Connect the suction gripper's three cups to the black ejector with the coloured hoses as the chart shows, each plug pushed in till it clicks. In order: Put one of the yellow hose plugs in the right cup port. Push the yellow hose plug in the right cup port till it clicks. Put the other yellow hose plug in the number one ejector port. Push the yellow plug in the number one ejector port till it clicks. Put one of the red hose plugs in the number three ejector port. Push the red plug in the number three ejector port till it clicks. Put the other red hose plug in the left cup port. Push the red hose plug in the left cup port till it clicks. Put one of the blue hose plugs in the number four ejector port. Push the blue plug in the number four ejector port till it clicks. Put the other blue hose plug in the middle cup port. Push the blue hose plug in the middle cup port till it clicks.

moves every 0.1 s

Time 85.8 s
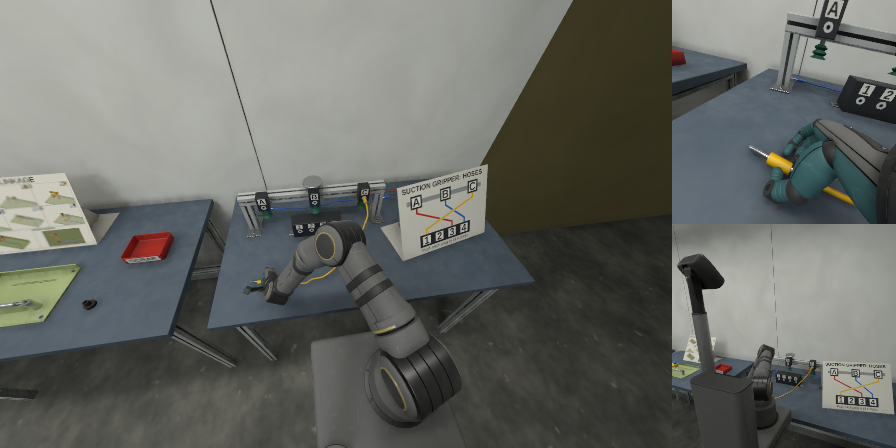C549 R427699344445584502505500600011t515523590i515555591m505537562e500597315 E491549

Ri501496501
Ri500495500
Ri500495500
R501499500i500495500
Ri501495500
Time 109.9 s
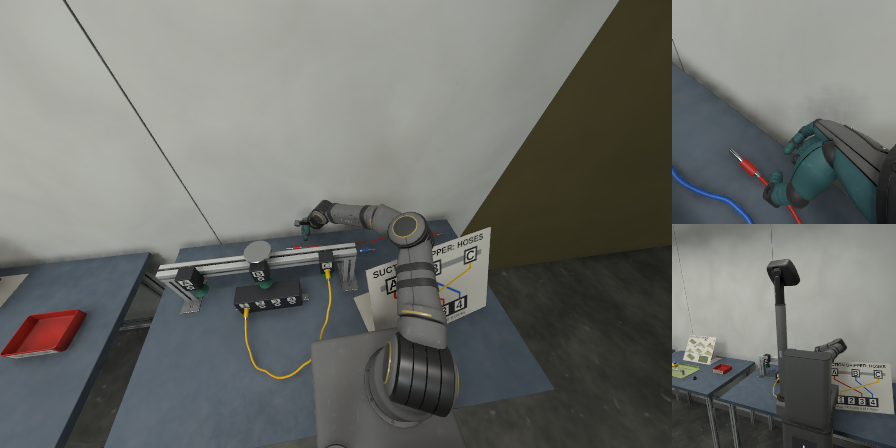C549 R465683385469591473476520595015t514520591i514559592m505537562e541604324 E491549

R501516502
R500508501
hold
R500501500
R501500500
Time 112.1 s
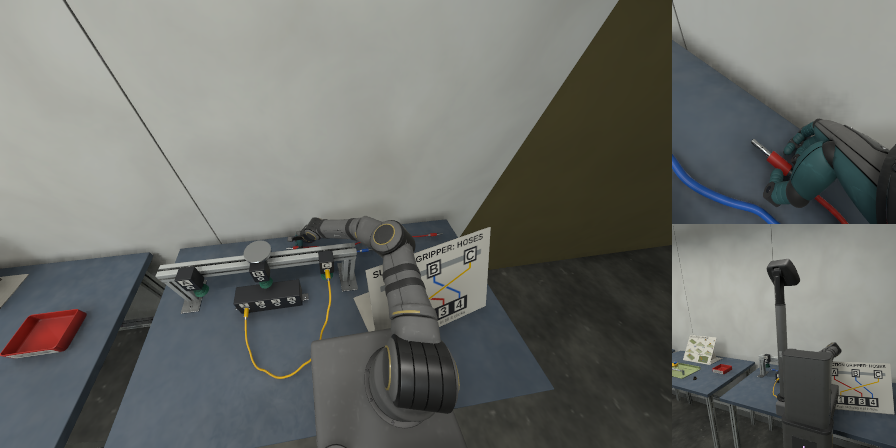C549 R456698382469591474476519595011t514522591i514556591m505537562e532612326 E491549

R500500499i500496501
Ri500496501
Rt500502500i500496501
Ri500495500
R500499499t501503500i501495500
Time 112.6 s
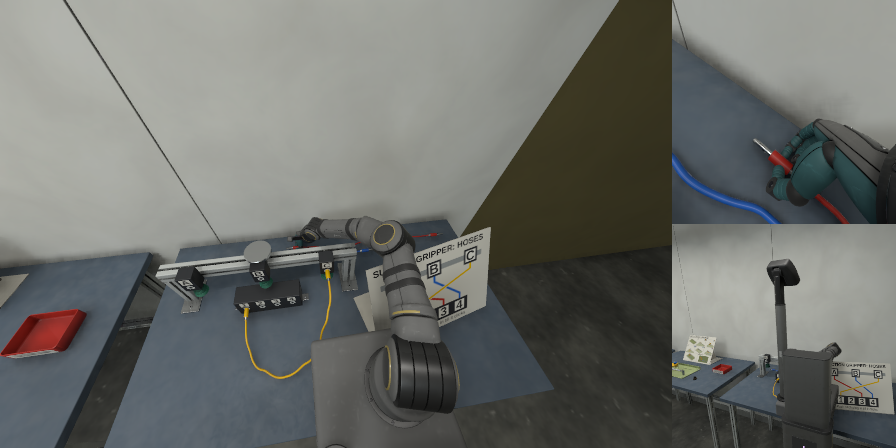C549 R456698382469591473476520595005t514526591i515550592m505537562e532612325 E491549

Rt500499499i500499499
Rt501504497i501496497m500500499
Rt501509495i502492495m500500497
Rt501512494i502490494
R501499501t501510496m500500497
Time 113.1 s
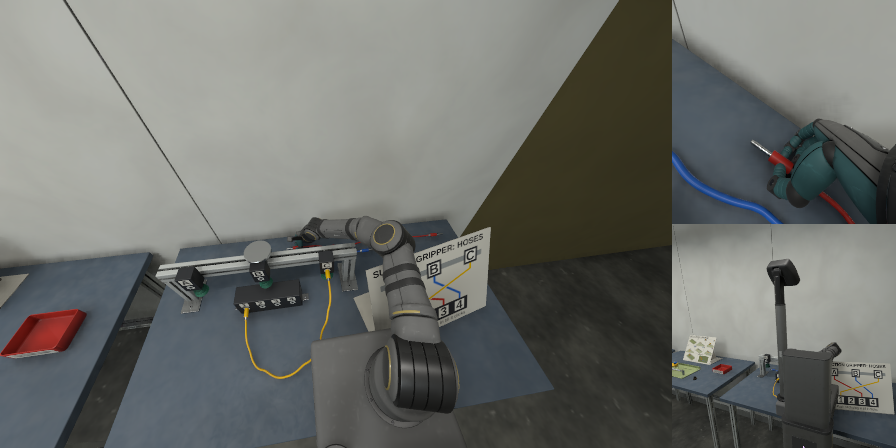C549 R456698381469591473476520595002t514528589i516549591m505537560e532612325 E491549

Rt501509497i501491496m500500497
Rt501505499i501494498
R500498500t501504499i501495498m500500497
R501492500500500501500
R502484500500500502500m500500498
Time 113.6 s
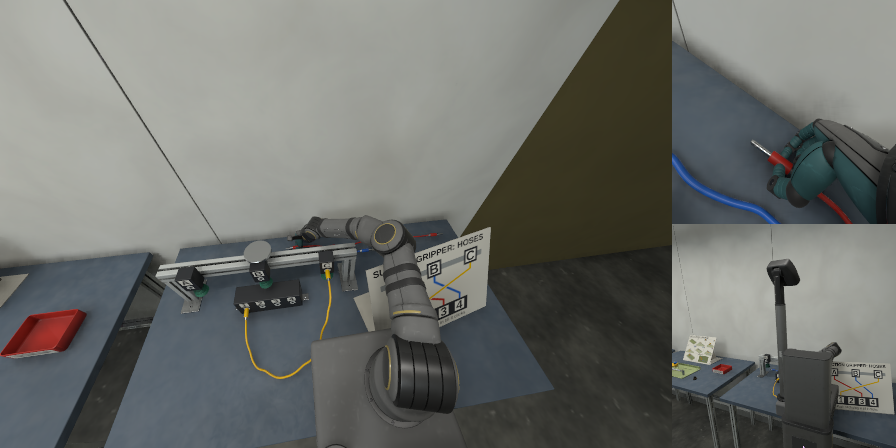C549 R456696381469591473475520595003t515527590i515548592m506537556e532612325 E491549

R503472500499500504500m500500498e513484498
R504461500498500506500e517479497
R504452501498500508500e522480496
R504448501498501509500m500501498
R504445501498502509500t501506497i501493496m500501499
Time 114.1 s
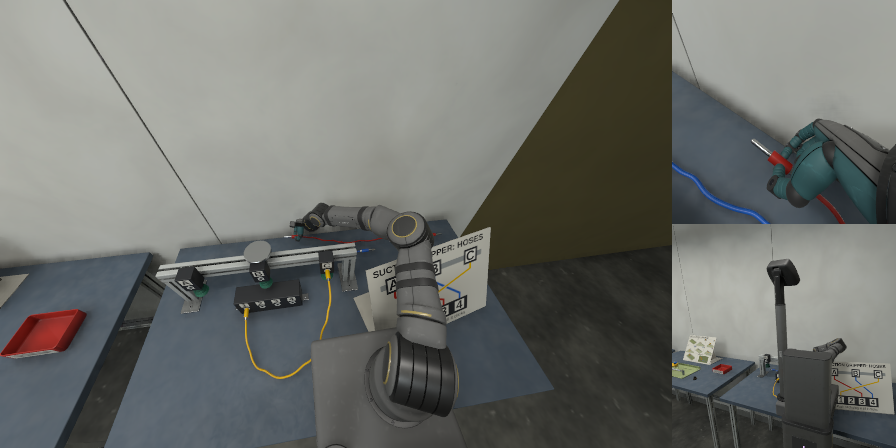C549 R457677382459587472474519595003t515527590i515548592m506538553e540603324 E491549

R504443500499504509500t501508497i502492496
R503441500501508510500t501509496i502491495
R502439500503511512500t501510495i502490494
R501436500505514513500t501509496i501491495
R501435499506515513500t501505498i499495497
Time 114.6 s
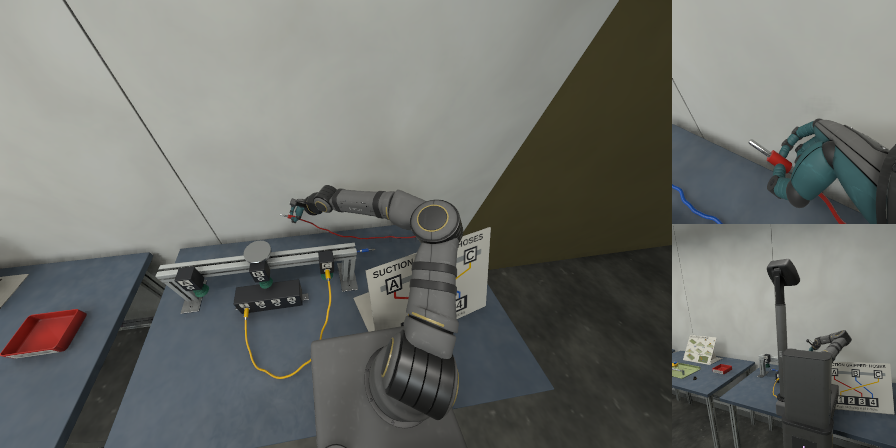C549 R458652382443580481485512598003t514527590i518548592m506538553e549588318 E491549

R501435499506516512500t501504498e494444468
R501436499505516513500e486445463
R501436499505516513500
R501437499506516513500
R501437499506516512500
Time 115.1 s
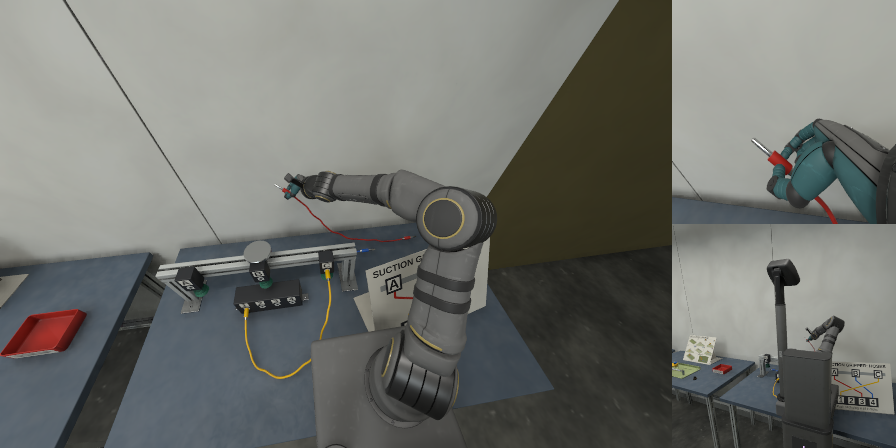C549 R458619383425566508511501599003t515527590i515548591m506538553e541563300 E491549

R502436500506517512500
R504435501506517512500
R506434501506518512500t501505498e472481454
R507434501506518512500t501507498i501494497
R506433501507518513500t501505498i501495497
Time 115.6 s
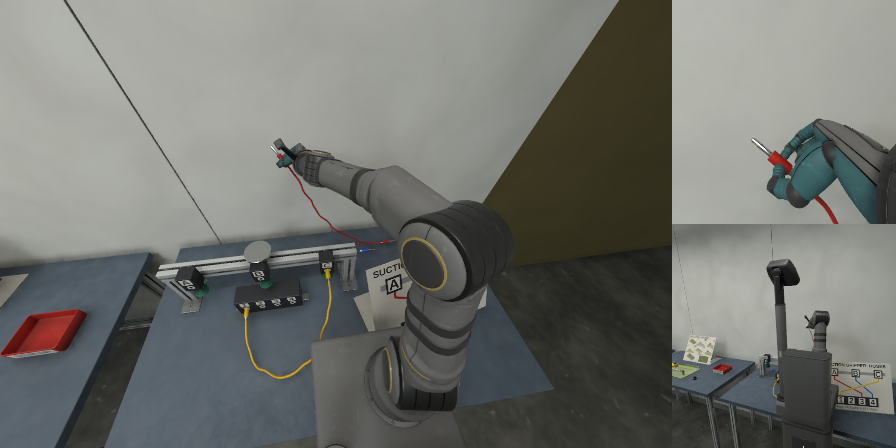C549 R459589384420548535538497592003t515527590i515548591m506538553e528551279 E491549

R507435501507518513500t501507497i501494496
R506435502507518512500t501508497i501492496
R506436501506517512500t501506497i501494496
R506436501506517512500t501508497i501492496
R507438499507516512500t502509496i502491495
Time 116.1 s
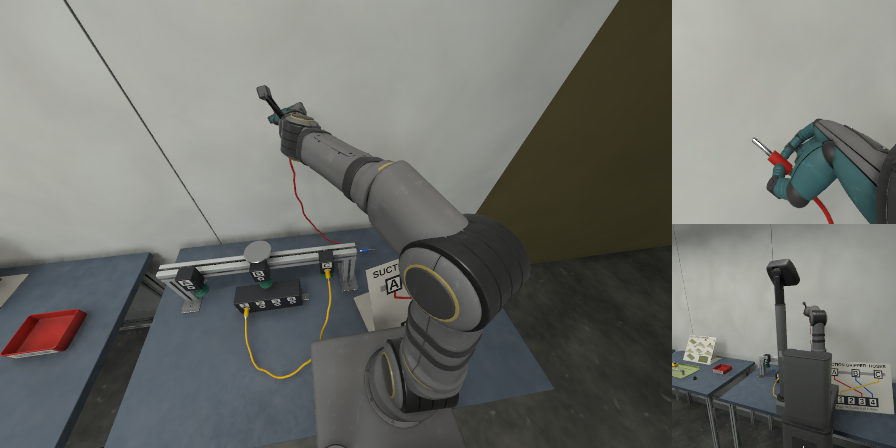C549 R462558385426528561563498578003t515527590i515548591m506538553e527550271 E491549

R509438496509516512500t501510495i502490494
R513440491511514512500t501511495i502489494
R517442487513512512500
R520443483515510512500t502513494i502488493
R522444481517510511500t502511495i499490494
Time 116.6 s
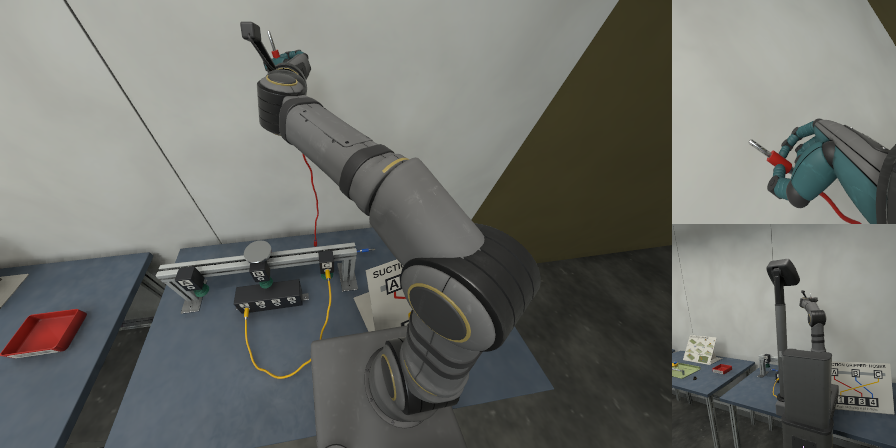C549 R469530380437501577577498563003t514527590i517548592m506538553e526549268 E491549

R522444480517510511500t502510496i499491495
R522444481517510511500t503511495i502490494
R522445481517509511500t502512494i502489493
R523445481517509511500t502513494i501488492
R522445481517509511500
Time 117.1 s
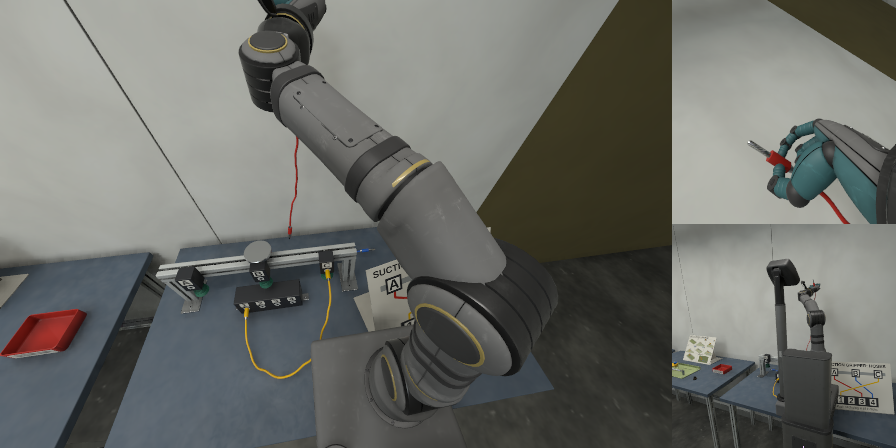C549 R480503370451470582586496550002t514528590i519548592m506538553e527549264 E491549

R522445482517509511500i499488492
R521446483517509511500
R519450484516508510500
R516461487512507508500
R511473492509505506500
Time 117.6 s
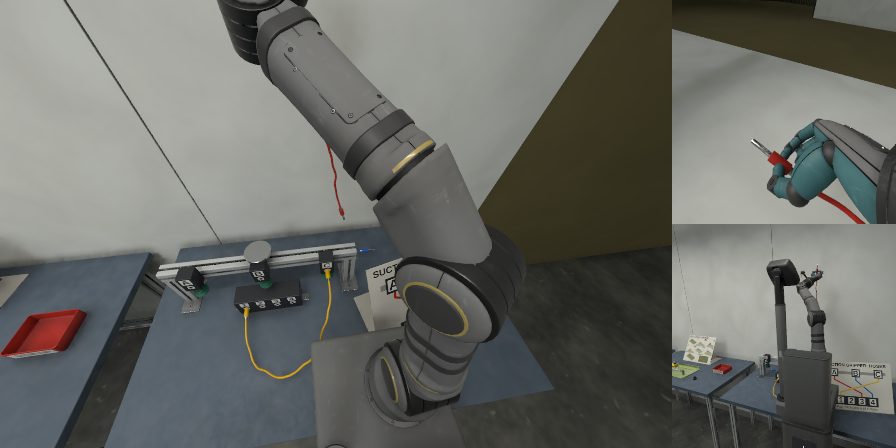C549 R488482363467446578592499539003t515527591i515548592m506538553e525550269 E491549

R506486496
R503494499
hold
hold
hold
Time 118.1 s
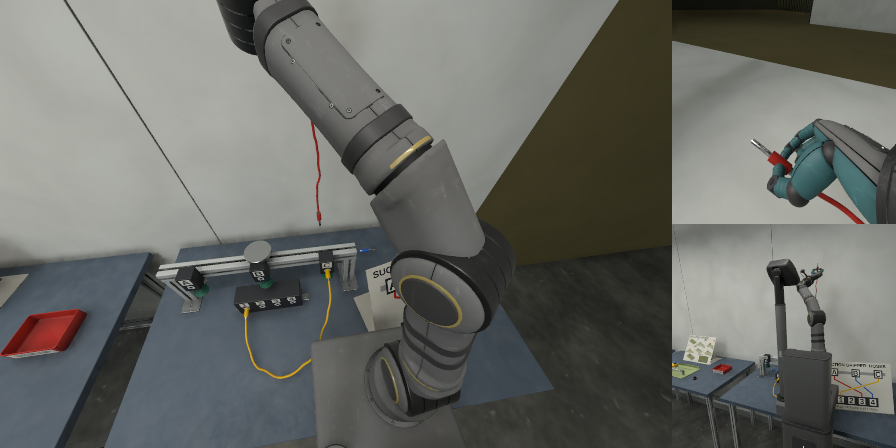C549 R489478361470442576593500537003t515527591i515548592m506538553e524550271 E491549

hold
hold
R501500502
hold
R502500502
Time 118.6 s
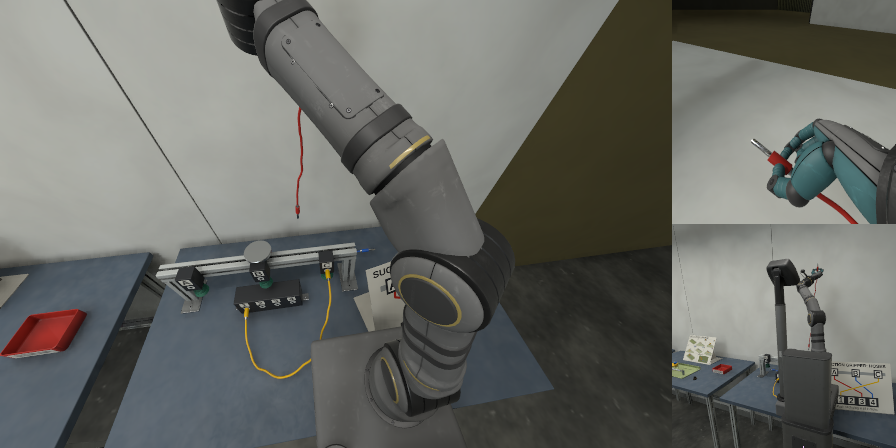C549 R489478362470442576593500537003t515527591i515548592m506538553e524550271 E491549

hold
hold
hold
hold
hold
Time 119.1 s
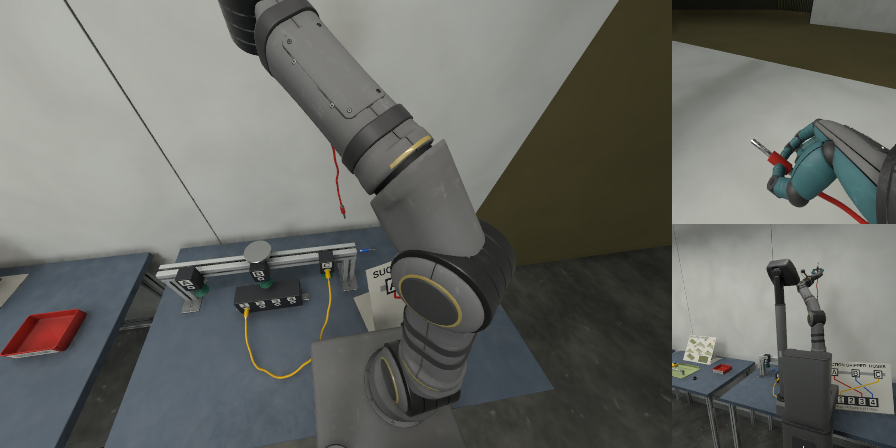C549 R490478362470442576593500537003t515527591i515548592m506538553e525550271 E491549

hold
B499501500
B496505500
B492511500
B486519500
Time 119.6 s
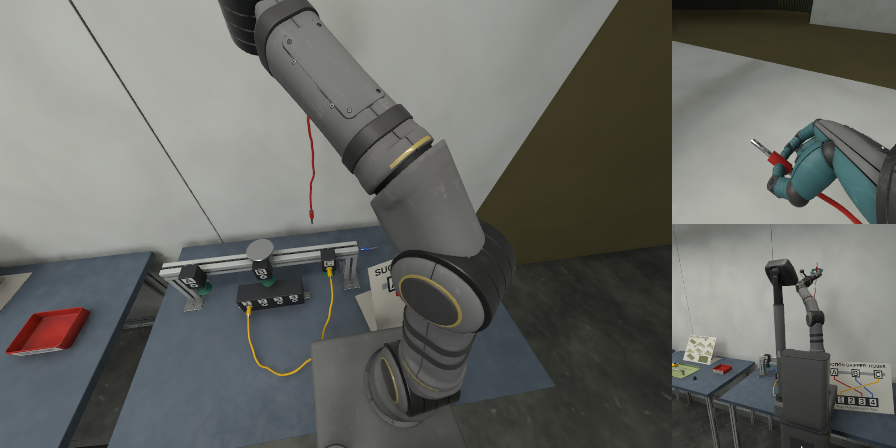C549 R490478362470442576593500537003t515527591i515548592m506538553e524550271 E491549

B481526500
B476532500
Rt502511495i502489493 B472537500
Rt502507497i502492496 B468543500
Rt501505498i500494497 B465548500
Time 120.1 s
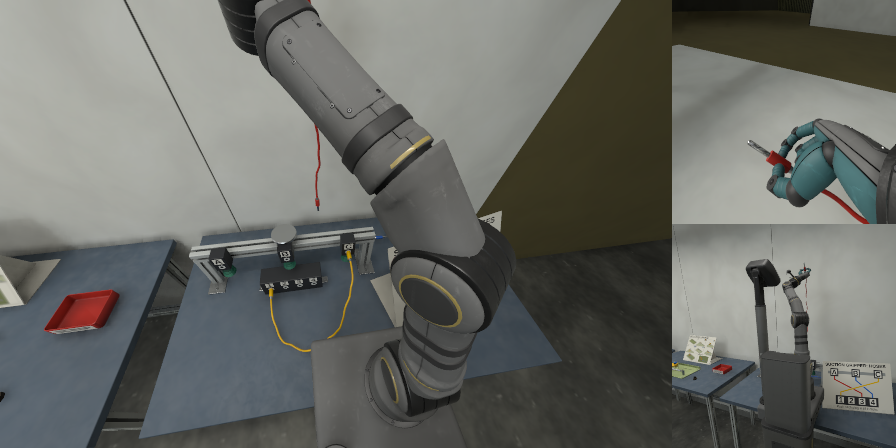C549 R490478362470442576593500537003t515527591i518548592m506538553e526550273 E491549

Ri498493496 B462552500
Rt502506498i500494496 B459555500
B457557500
B456558499
B456559499
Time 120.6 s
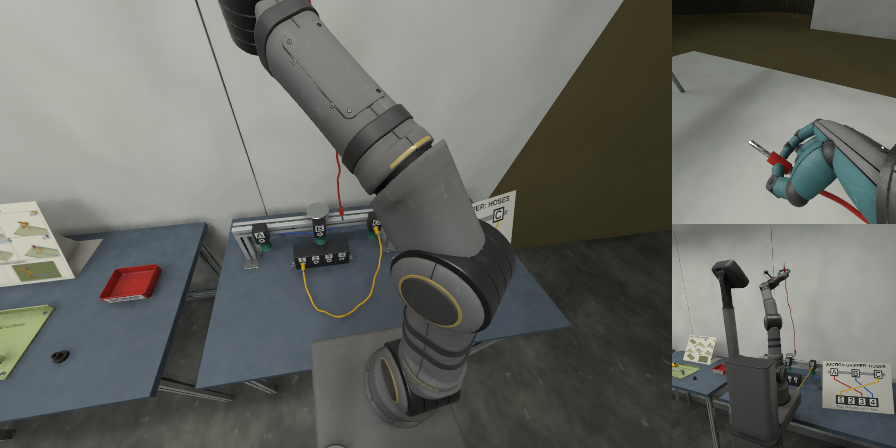C549 R490478362470442576593500537003t515527591i516548592m506538553e527550274 E491549

B457559500
B458557500
B459555500
B461552500
B463549500
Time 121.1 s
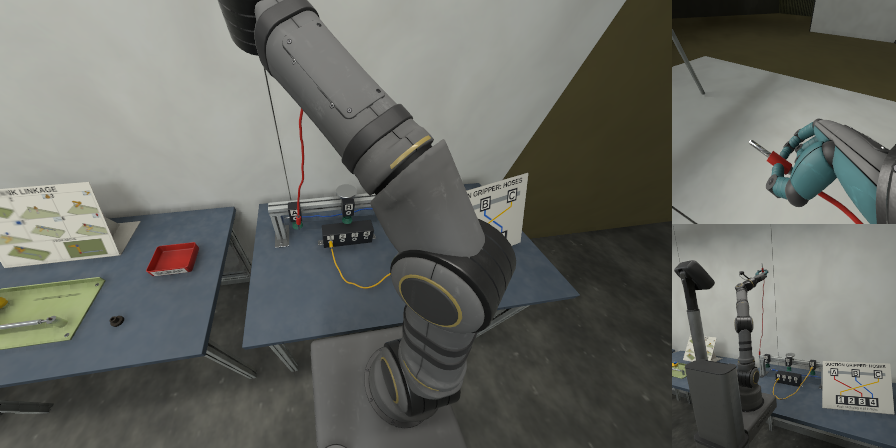C549 R490478362470442576593500537003t516527591i516548592m506538553e527550274 E491549

B467544500
B471539500
B475533500
B480527500
B485520500
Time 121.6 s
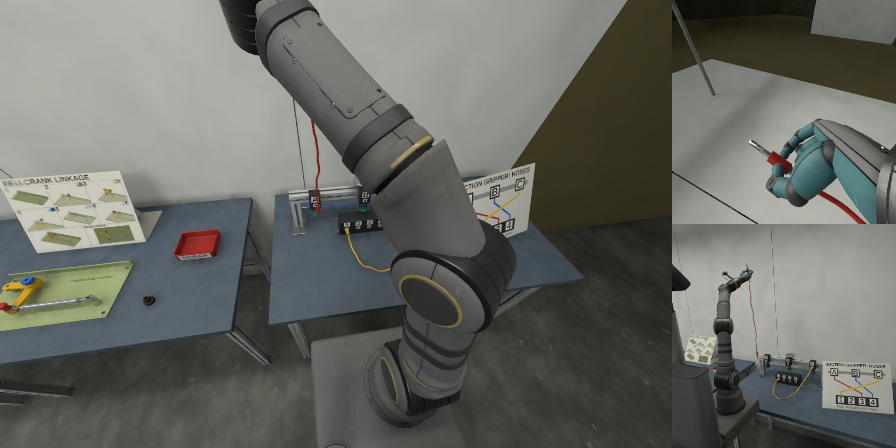C549 R490478362470442576593500537003t516527591i516548592m506538553e526550273 E491549

B490513500
B495506500
hold
hold
hold
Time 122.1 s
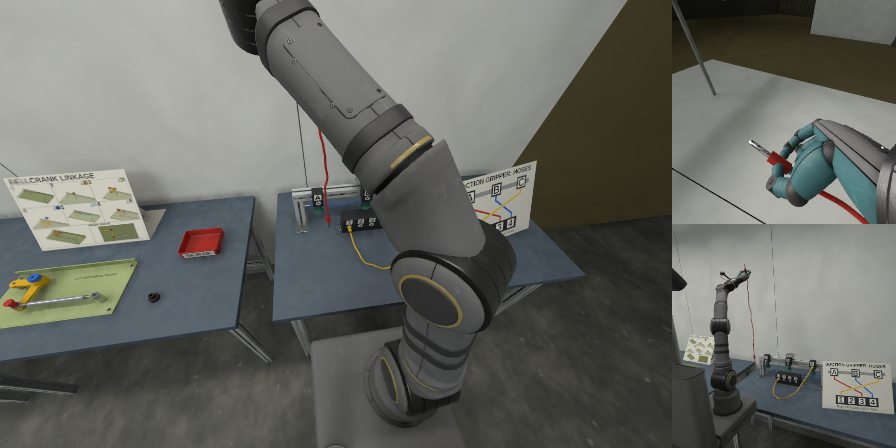C549 R490478362470442576593500537003t516527591i516548592m506538553e524550271 E491549

hold
hold
hold
hold
R498505502499500500500
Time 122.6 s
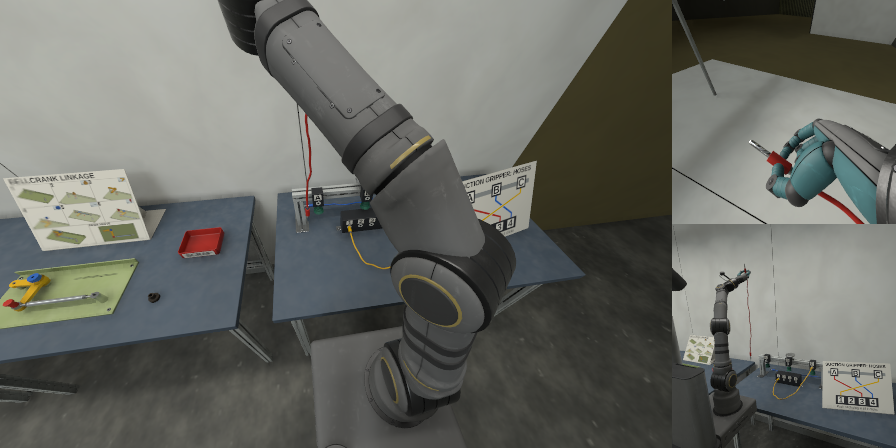C549 R490478362470442576593500537003t516527591i516548592m506538553e524550271 E491549

R494512503497501499500
R489523505494501498500
R484531506492502497500
R479541508490502496500
R475548509488503496500t501507497i501493496
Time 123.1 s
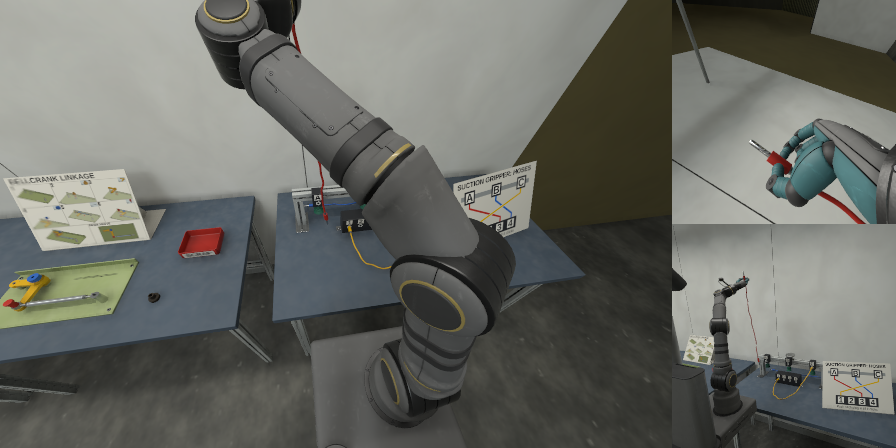C549 R482492364470452582594500535003t516527591i516548592m506538553e524550271 E491549

R474553510487503496500t501508496i501492495
R474555509488503496500t501510495i501490494
R476556508489503496500t501511495
R479557506489503496500t502512494i503488493
R483558504490502497500t502513494
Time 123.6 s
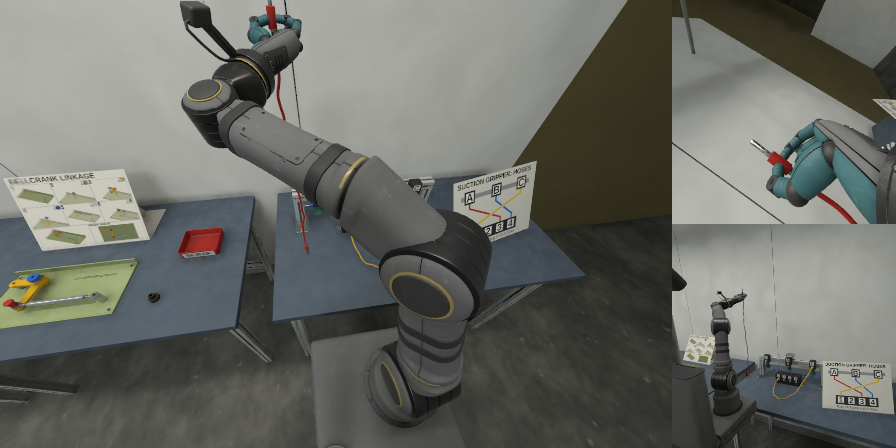C549 R471518368471470591595500530003t515527591i515548592m506538553e522551274 E491549

R489559503490502497500
R498558501492504498500i503488492
R506557500492505498500
R516556498493507499500
R523555498494508499500
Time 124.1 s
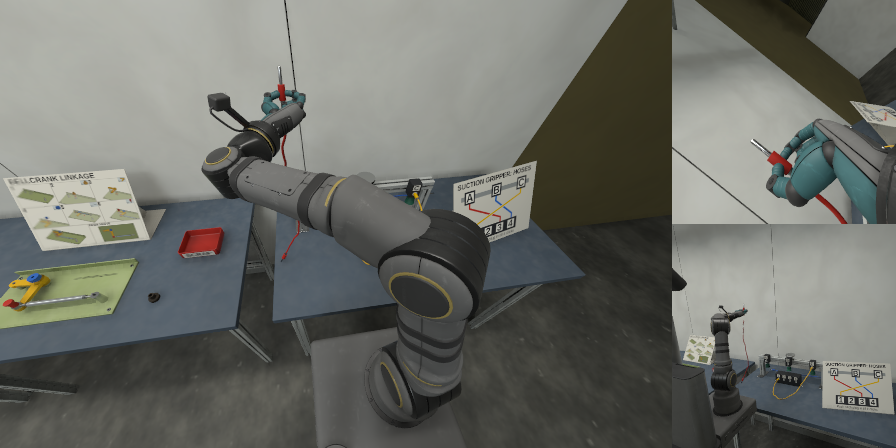C549 R472546367477482596597500523003t516527591i515548592m506538553e522551274 E491549

R528554497494508499500
R531554497494508500500
R532554497494509500500
R531554497494509500500
R530555498494509499500
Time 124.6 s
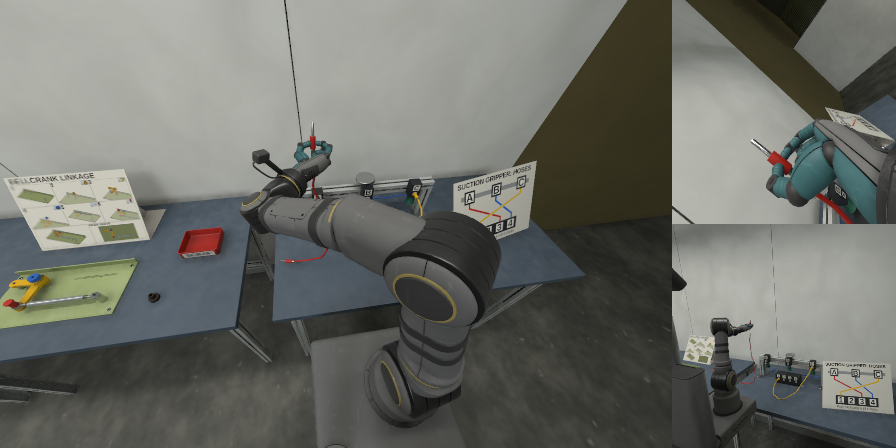C549 R486571366490490599599501510003t516527591i515548592m506538553e523551273 E491549

R530555497494509499500
R528555497493509500500
R524556497491509501500
R519557498489509501500
R514558498486509501500
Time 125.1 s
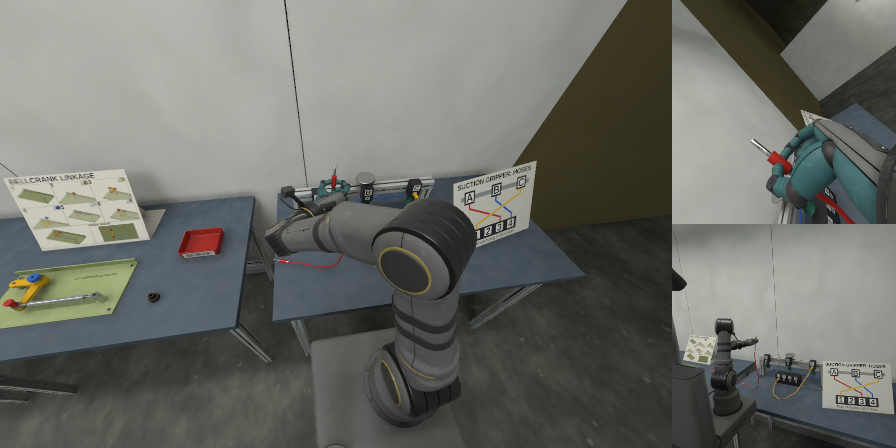C549 R497595364502501600600501498003t516527591i515548592m506538553e521553280 E491549

R509559499484509502500
R505560499482510503500e491517533
R503561499482510504500e491520535
R503561499481510504500
R503561500481509504500
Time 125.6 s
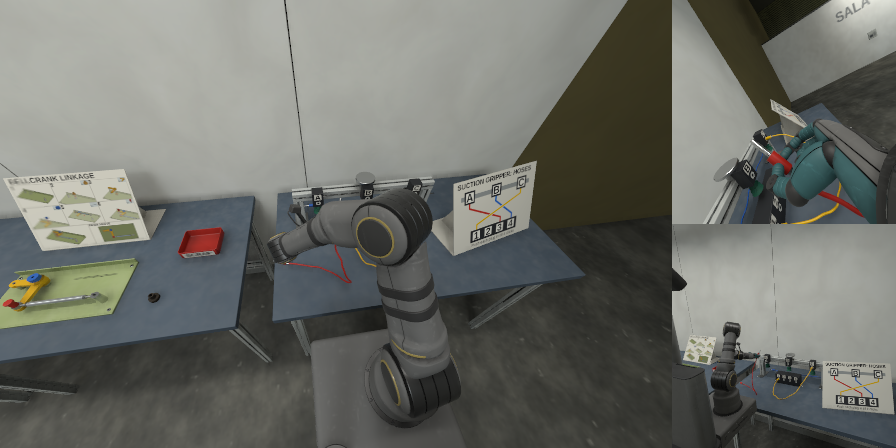C549 R500627363518531593598502480003t516527591i515548592m506538553e517561295 E491549

R504560501481508503500t501512494
R508558504481505503500
R514555507481502503500
R521551513481498504500
R526549517481495504500
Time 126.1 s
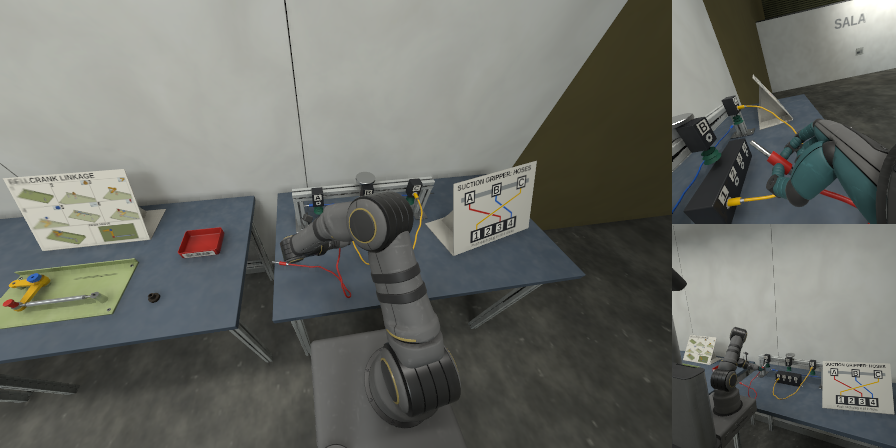C549 R505652365521555580597500475003t515527591i515548592m506538553e516571307 E491549

R530546521482492504500
R533544523482490504500
R535542524482488505500
R536541524481488504500
R536538523481488504500e529515513
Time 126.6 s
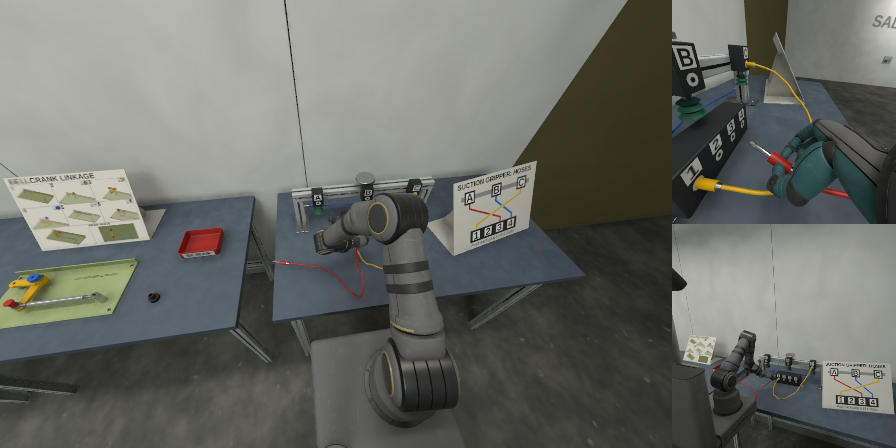C549 R520676376505580560600501491003t515527591i515548592m506538553e525577314 E491549

R537533521482488503500
R537527519482488502500
R537522516482488501500
R534517513484489500500
R529513511487490500500
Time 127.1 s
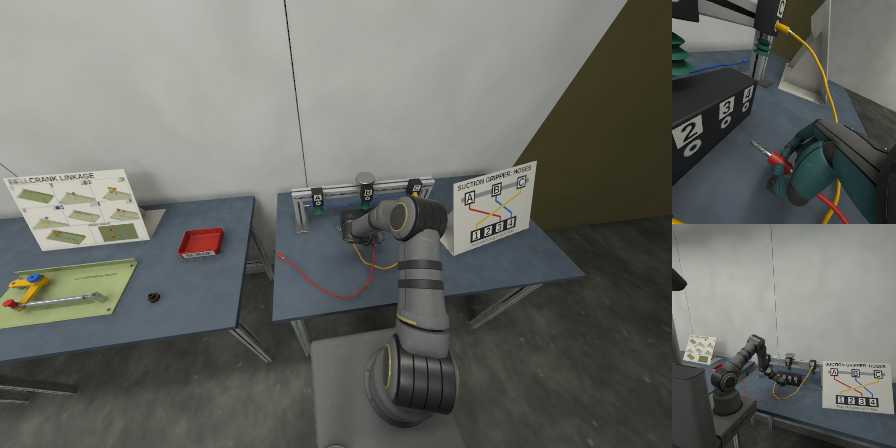C549 R536688383494593536600503509003t515527591i515548592m506538553e537583317 E491549

R520509507490493500500
R514506505493496500500t500508496i502491494
R508503503t499505498i501494496
R504501501499499500500
hold
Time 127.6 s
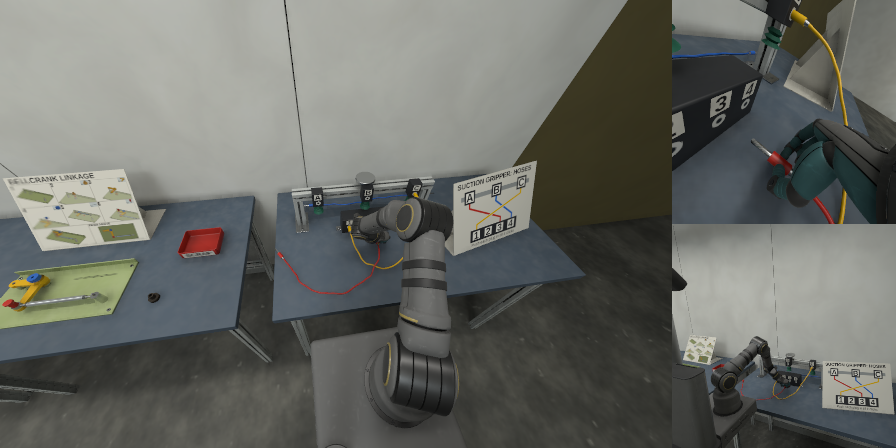C549 R541690384493596528599504514003t514527591i515548592m506538553e541586318 E491549

hold
hold
hold
hold
hold
R499500499
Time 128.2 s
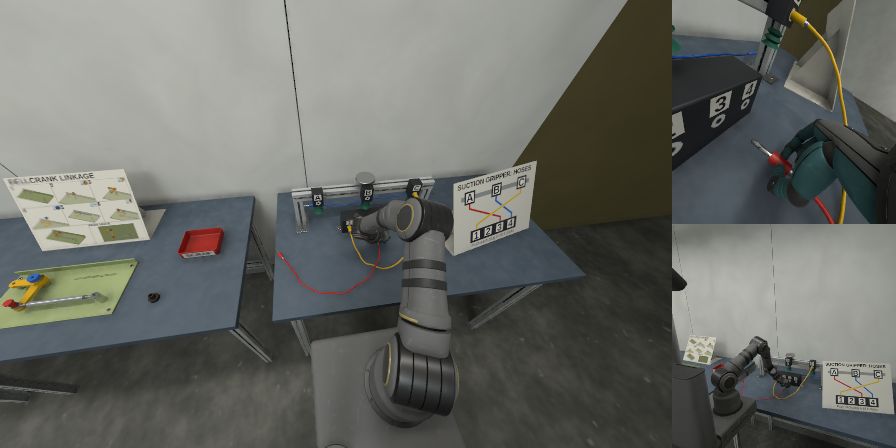C549 R541690384493596528599504514003t514527591i515548592m506538553e541586318 E491549

hold
hold
hold
R500499502
R500499504500499500500
R499499508
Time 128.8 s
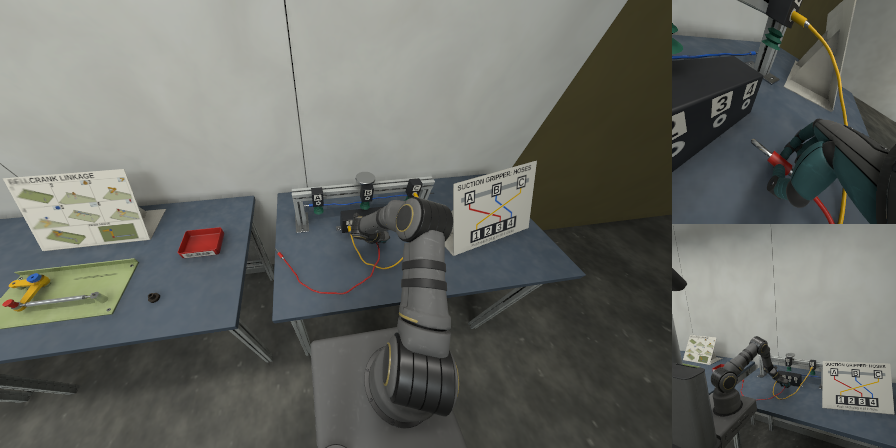C549 R541690384493596528599504514003t514527591i515548592m506538553e541586318 E491549

R498500510
R497500514500498500500
R496500515
R497499515501498500500
R497499513
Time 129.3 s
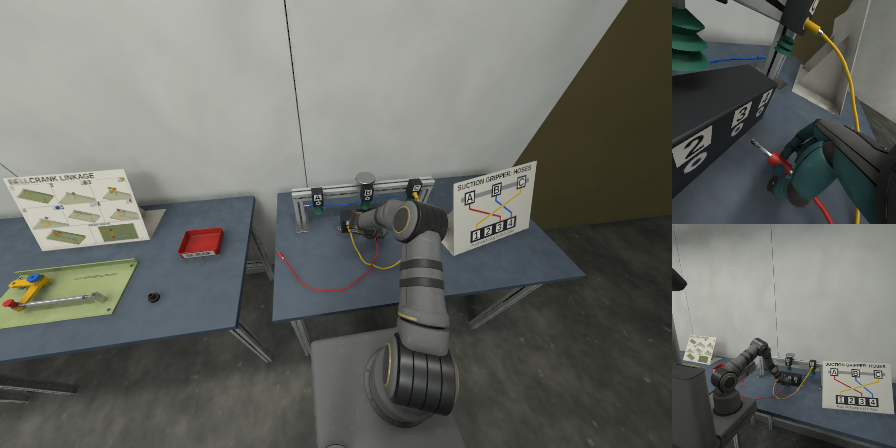C549 R539690390492596528599504516003t514527591i515548592m506538553e540589320 E491549

R498499510501499500500
R499499507
hold
R500500502
hold
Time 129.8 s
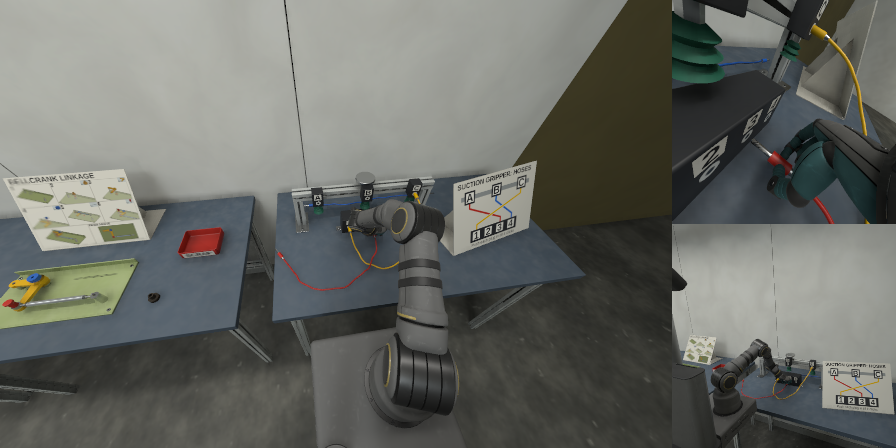C549 R539690393492596528598503517003t514527591i515548592m506538553e540591321 E491549

hold
hold
R500499501
R500499503
R500499505
R500500506
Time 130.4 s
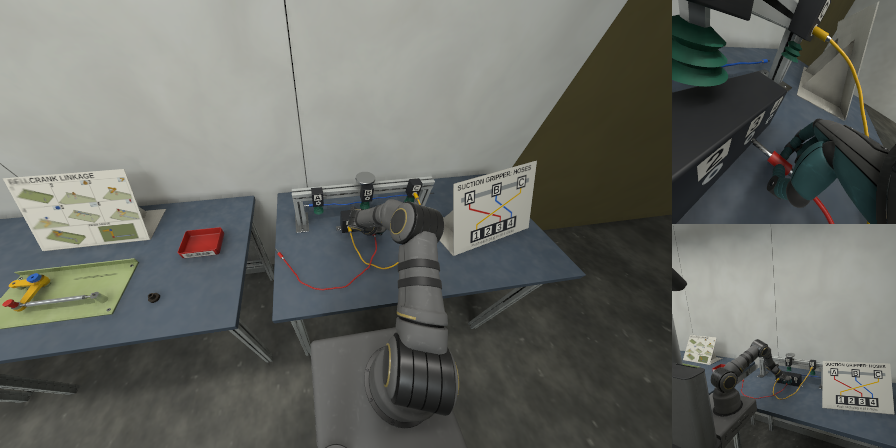C549 R539690395492596528598503517003t514527591i515548592m506538553e539592321 E491549

R500500507
R500499506
R500499505
R501499503
hold
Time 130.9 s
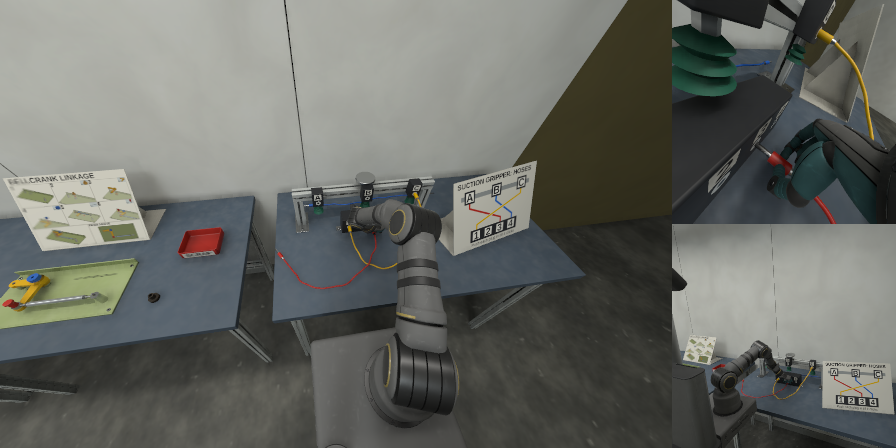C549 R539690397492596528598503517003t514527591i515548592m506538553e539594322 E491549

hold
hold
Rt501507497i501493496
R501499501t502510495i502490494
R500499503t502511495
R500500504i502489494
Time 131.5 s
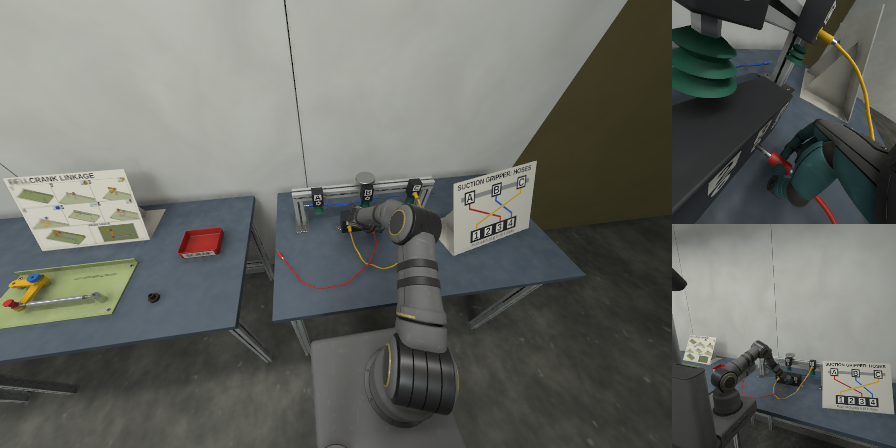C549 R539690398492596528598503517003t515527591i515548592m506538553e539594322 E491549

R500500505
R500500506t502512494i502488492
R498499507500499500500t502514493i500485490
R497498508t503516491i501483488
R498499508t505518490i504482488
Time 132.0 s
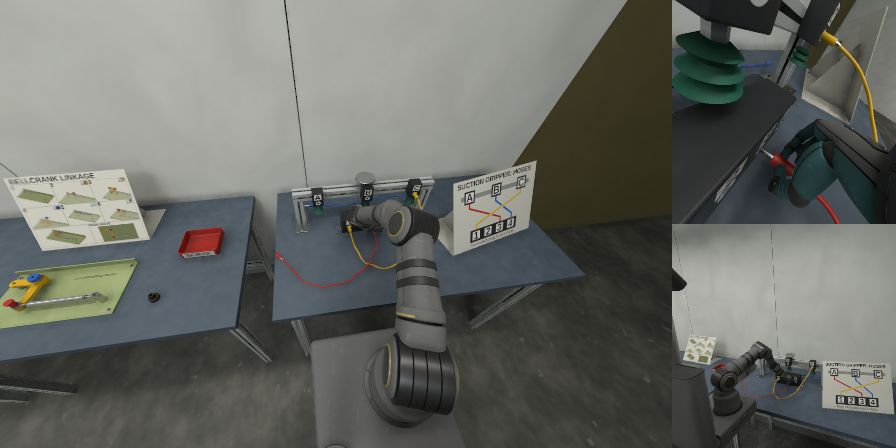C549 R539689400492596528598503518003t513527590i515548592m506538553e539595323 E491549

R499500508t505520488i505481485
Rt505522486i505479483
hold
hold
R500500501t503512494i503488493
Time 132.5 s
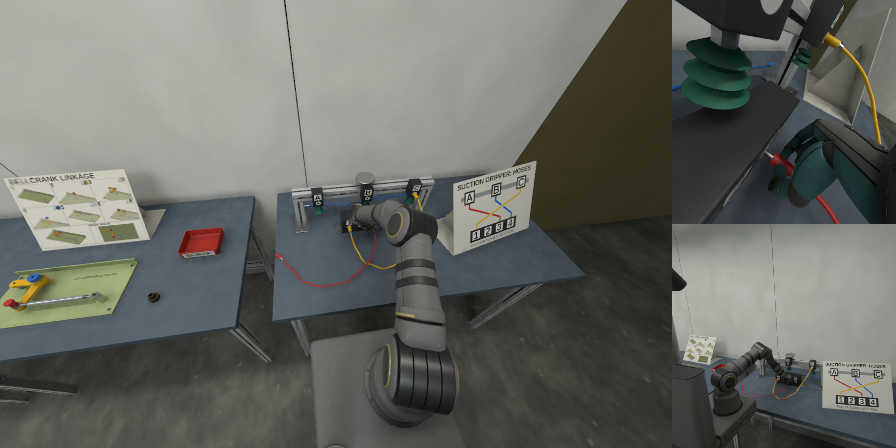C549 R538690401492596528598503518003t513528591i515548592m506538553e538596323 E491549

R500499500t500499500i500499500
R501500499i500501500
Rt500498500i500502500
Rt500498500i500502500
R501500499502500500500t500497500i500503500
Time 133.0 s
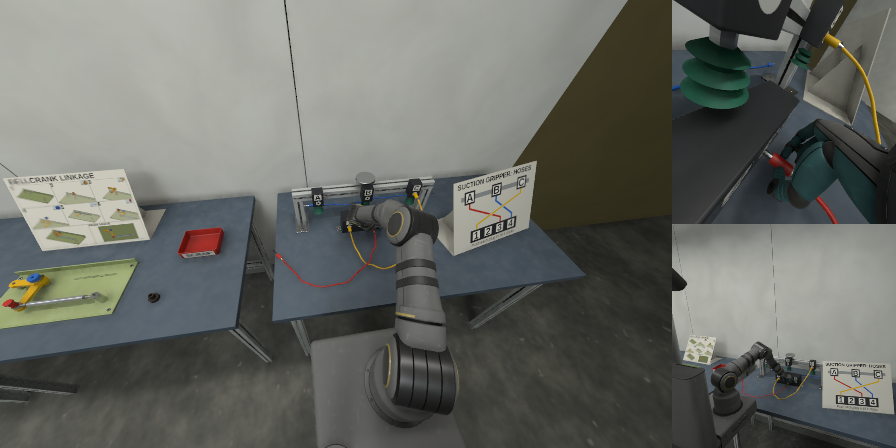C549 R539690400492596528598503518007t513525591i515550593m506538553e539596322 E491549

R501500494508500501500t500497500
R502500489515500502500
R502501484519500503500t501501500i500503500m500499503
R502502484520500503500t501502500i499502499m500500505
R501502489513500503500t501502500m500500505
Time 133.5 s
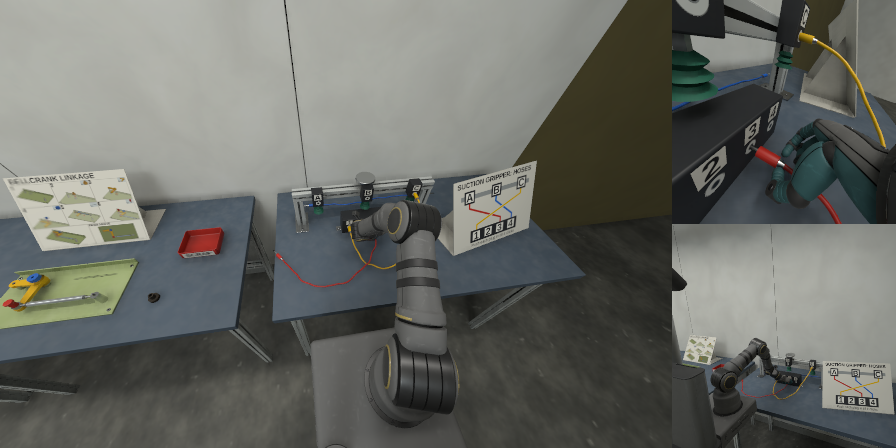C549 R539690396489586551598502519009t514524591i515554592m506537557e537589320 E491549

Rm500500505
Rt501501500m500499504
Rm500499504
hold
Rt500502500i500497500
R501499500501500500500t500504500i501495500
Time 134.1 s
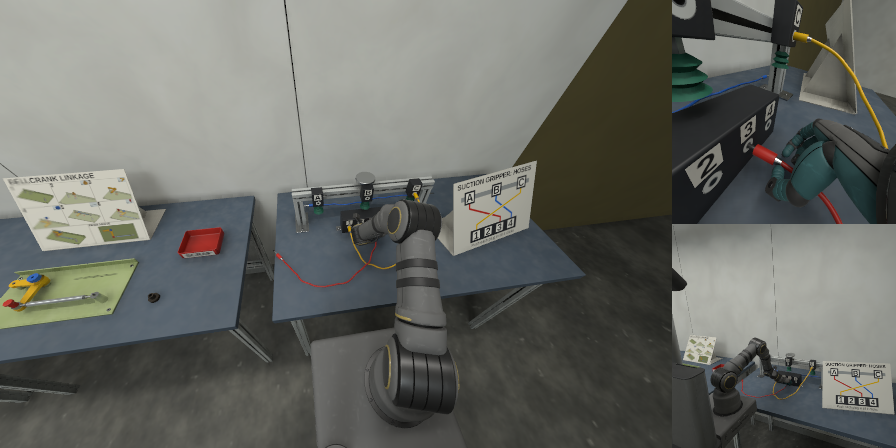C549 R539690395488584553598502519006t515526591i515553592m506536562e537589320 E491549

Ri501495500
Rt500503500i500496500
R500500500
Rt500503500i500499500
Rt500500499i500498499
Rt501507495i502491495m500500498
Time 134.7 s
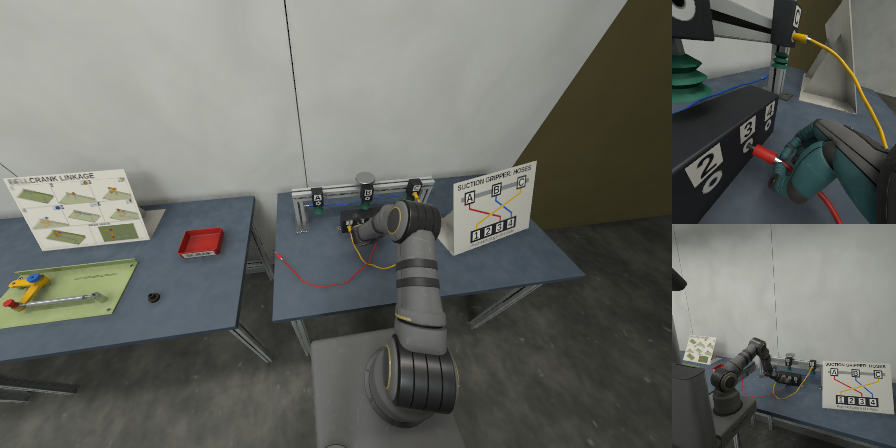C549 R539690395488584553598502519000t515529590i515547591m506536562e537589320 E491549

Rt502511493i503487493m500500497
Rt501510495i502490495
Ri502490494m500500497
Ri502491495m500500497
R500500501t501508496i502493496
R500500503t501506497i501494497m500500497
R499500505t500504498i500496498
